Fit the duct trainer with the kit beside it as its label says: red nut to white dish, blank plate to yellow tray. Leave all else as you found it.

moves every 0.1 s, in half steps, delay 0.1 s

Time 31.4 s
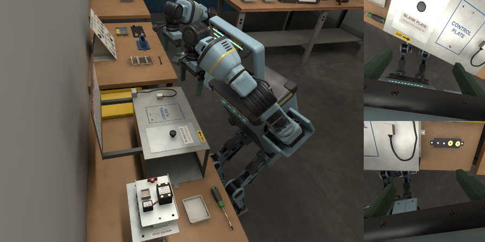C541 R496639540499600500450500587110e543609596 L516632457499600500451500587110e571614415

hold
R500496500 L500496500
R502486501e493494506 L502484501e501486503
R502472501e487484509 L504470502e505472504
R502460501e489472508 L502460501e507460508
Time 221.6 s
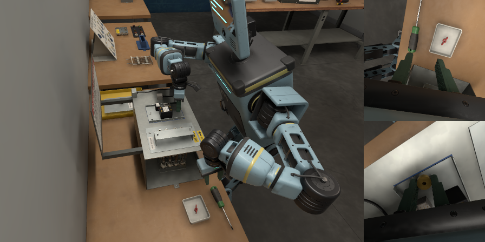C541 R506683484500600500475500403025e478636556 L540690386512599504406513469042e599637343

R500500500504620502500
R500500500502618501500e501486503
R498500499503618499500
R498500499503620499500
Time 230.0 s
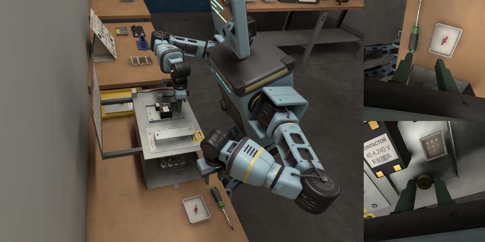C541 R506683484500600499464501593032e479630556 L540690386512599504406513469042e599637343

R500502500500380500500
R498500499500382500500e498508499
R500500500500382500500
R500500500498382499500
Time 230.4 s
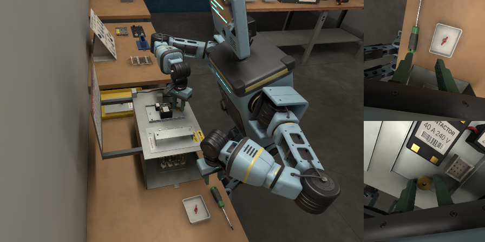C541 R506683484500600500405500531032e479633556 L540690386513599504406513469042e599637343

R500500500498382499500e500508500
R499500502499382502500
R500500500499380502500
R500500500498380499500e500508500
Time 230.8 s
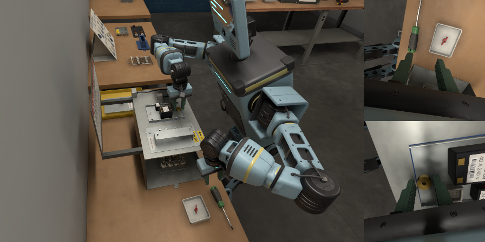C541 R506683484500600500417499445032e479635555 L540690386512599504406513469042e599637343

R500500500498382499500
R500500500497382501500
R500500500499382502500
R500500500500382500500e500502500
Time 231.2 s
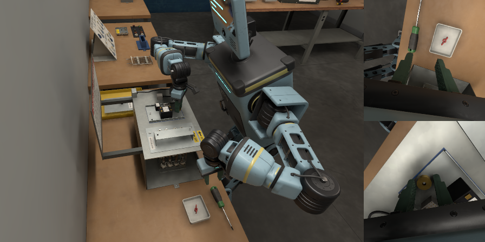C541 R506683484500600499480499402032e478637556 L540690386512599504406513469042e599637343

R501500498500382500500
R500500500498382499500
R500502500498380499500
R500500500497382501500e500504500
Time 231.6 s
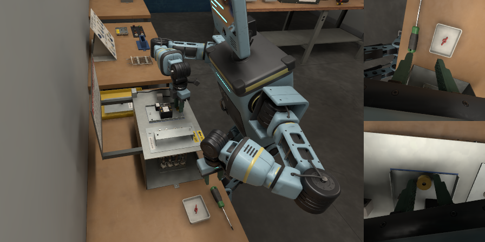C541 R506683484500600500572499430032e479639555 L540690386513599504406513469042e599637343

R500500500499384502500
R500500500499386502500
R500500500500406500500
R500500500500430500500
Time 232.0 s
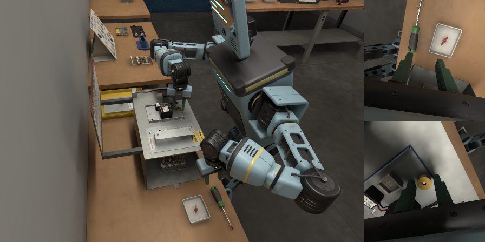C541 R506683484499600500600501504032e478640555 L540690386512599504406513469042e599637343

R500500500498458499500
hold
hold
R500500500503524499468
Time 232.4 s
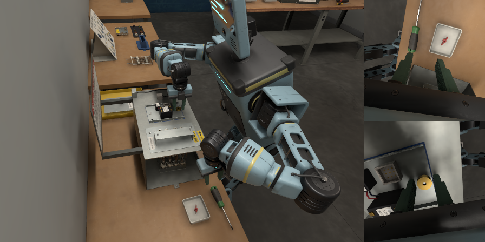C541 R506683484500600499597500522032e479641555 L540690386512599504406513469042e599637343

R500498500503552499500e499488497
R500498500502582501500
R500500500502606501500
R500500500502616501500
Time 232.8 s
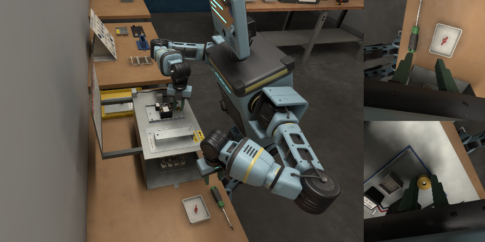C541 R506683484500600500594500466023e478639555 L540690386512599504406513469042e599637343

R500500500502620501500e501488498
R500500500502620501500
R500500500502618501500
R500500500504618502500
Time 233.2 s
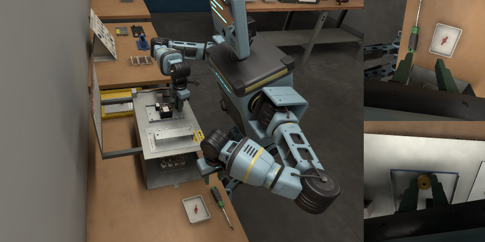C541 R506683484500600499532499405023e478638555 L540690386512599504406513469042e599637343

R500500500504618500500e500484500
R500500500503618499500
R500500500502620501500
R500500500504620500500
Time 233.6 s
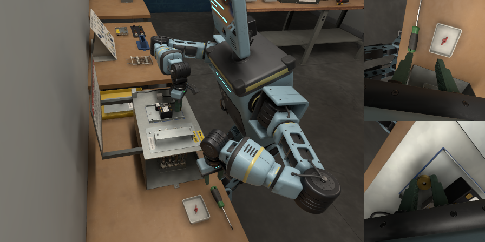C541 R506683484500600499446499416023e479635556 L540690386512599504406513469042e599637343

R500500500504618500500
R500498500503618499500e501484498
R500498500502620501500
R500498500502620501500
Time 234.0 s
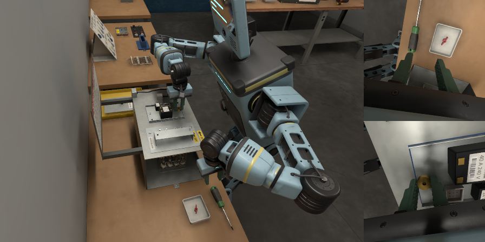C541 R506683484500600500401500489023e479633556 L540690386513599504406513469042e599637343

R500498500502618501500
R500498500502618501500e501488498
R500498500502618501500
R500498500502620501500e501482503
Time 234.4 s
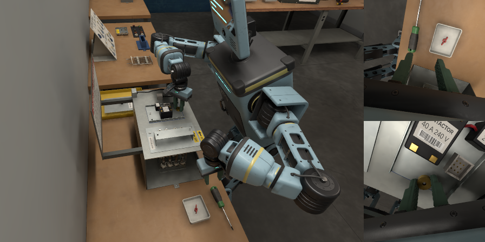C541 R506683484500600500422500562023e479632556 L540690386513599504406513469042e599637343

R500498500502620501500
R500498500503618499500
R498498499503618499500
R498498499504618502500e501482498
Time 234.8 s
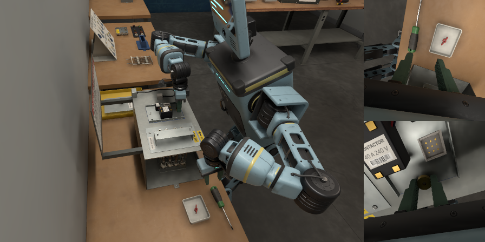C541 R507683484500600500510500599023e479629556 L540690386512599504406513469042e599637343

R500500500504614502500
R500498500502594501500
R499498502502562501510
R499498502502512501509
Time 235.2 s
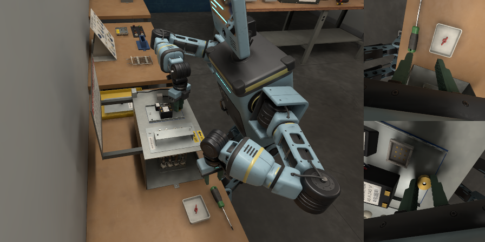C541 R506683484500600500571500570030e479626556 L540690386512599504406513469042e599637343

R500500500501462498500
R501502498501420498500e498504499
R500500500498394499500
R500500500498384499500
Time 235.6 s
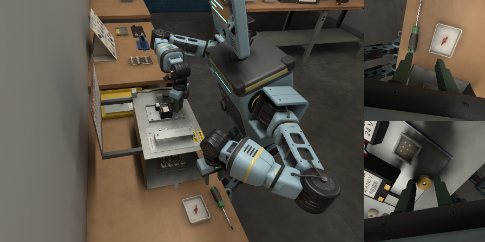C541 R506683484500600500527500596032e479627556 L540690386512599504406513469042e599637343

R500502500498382499500
R500500500498380499500e499510497
R500500500500380500500
R500500500500382500500
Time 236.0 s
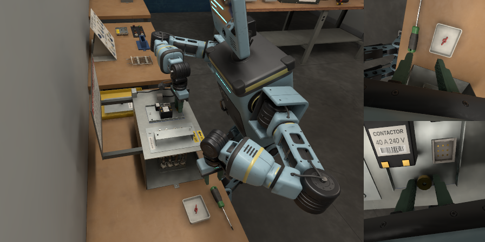C541 R506683484500600500442500581032e479631556 L540690386513599504406513469042e599637343

R500500500498382499500e500508500
R500500500498382499500
R500500500498382499500
R500500500498380499500
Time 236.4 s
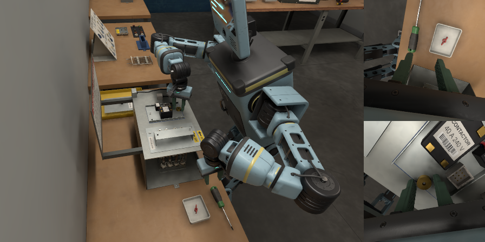C541 R506683484500600500401500517032e479632556 L540690386512599504406513469042e599637343

R500500500498382499500e500506500
R500500500500382500500
R500500500500382500500
R500500500498382499500
